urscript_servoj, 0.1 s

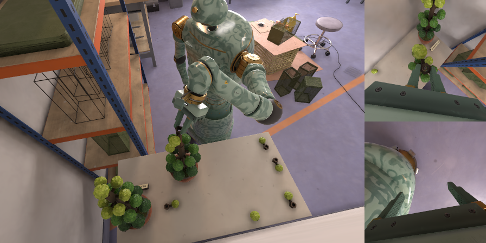R joints 2 25 -81 43 -15 -20 -73, 27 -284 341, 0 1 -100, -1 -100 -1, 110. L joints 115 51 -63 95 131 -134 -89, 567 306 1175, 47 0 -88, 0 -100 0, 24. Torso joints 246. Base. Camera 760 583 1715, -33 -45 -83, -76 65 -5
servoj([0.0385, 0.4318, -1.4182, 0.7457, -0.2608, -0.3466, -1.2803]) # right
rq_move(0) # right
servoj([2.0048, 0.8898, -1.0997, 1.6665, 2.2911, -2.3338, -1.5602]) # left
rq_move(199) # left
set_torso([0.246])
set_base([0.000, 0.000, 0.0000])

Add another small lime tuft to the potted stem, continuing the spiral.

servoj([1.9694, 0.9044, -1.0899, 1.6993, 2.2614, -2.3073, -1.5663]) # left
rq_move(217) # left
set_base([0.000, 0.000, -0.0001])
